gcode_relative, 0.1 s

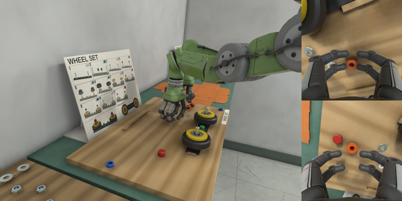R 454 -346 55, 0 0 -100, -33 94 0, 38, tips 19 -30 133, 18 25 130, -18 24 130, -18 -24 130. L 457 -160 30, 0 0 -100, 35 94 0, 16, tips 18 18 129, 18 -14 129, -18 -20 131, -18 20 131. Base. Camera 246 611 387, 36 -87 -33, -92 -39 4

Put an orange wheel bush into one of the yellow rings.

T1 G91 G1 X0.0 Y0.0 Z0.0 A0.0 B0.0 C0.0 S36.9
T2 G91 G1 X0.0 Y-0.1 Z3.9 A0.0 B0.0 C0.0 S14.5
